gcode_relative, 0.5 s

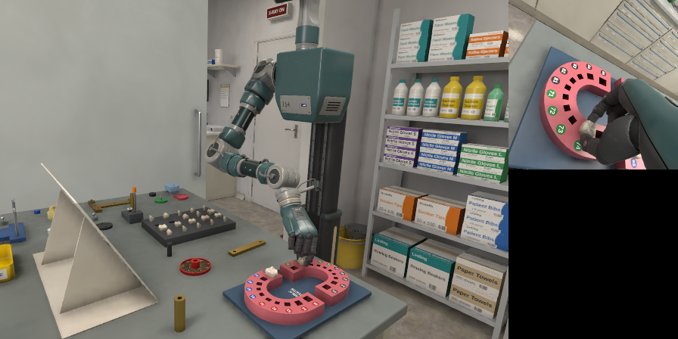R 267 240 59, 0 0 -100, 26 96 0, 7, tips 15 33 124, 16 64 125, 7 45 63, -10 43 56, -22 42 51. Base. Camera 868 760 459, -62 -76 -21, -78 62 4

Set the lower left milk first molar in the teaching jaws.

G91 G1 X0.0 Y-0.3 Z-2.6 A-0.2 B0.0 C0.0 S0.0
M100 (thumb) -0.4 -1.0 -0.4
